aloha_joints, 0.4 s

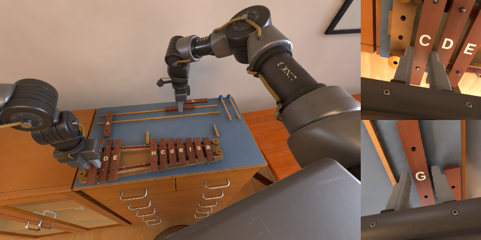R joints 100 17 -127 70 -61 20 -110, 630 -239 981, -1 0 -100, 96 -26 -1, 33. L joints 104 21 -115 118 -67 3 -11, 451 155 1017, 1 0 -100, -27 -96 0, 23. Torso joints 829. Base. Camera 123 -30 1522, 60 -25 -76, -39 -92 0
[1.823, 0.368, -2.004, 2.055, -1.166, 0.049, -0.200, 0.21, 1.742, 0.302, -2.213, 1.218, -1.062, 0.354, -1.921, 0.30, 0.829, 0.000, 0.000, 0.000]

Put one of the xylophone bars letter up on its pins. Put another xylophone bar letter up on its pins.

[1.822, 0.367, -2.004, 2.050, -1.165, 0.050, -0.205, 0.34, 1.738, 0.301, -2.212, 1.212, -1.063, 0.354, -1.915, 0.00, 0.830, 0.000, 0.000, 0.000]
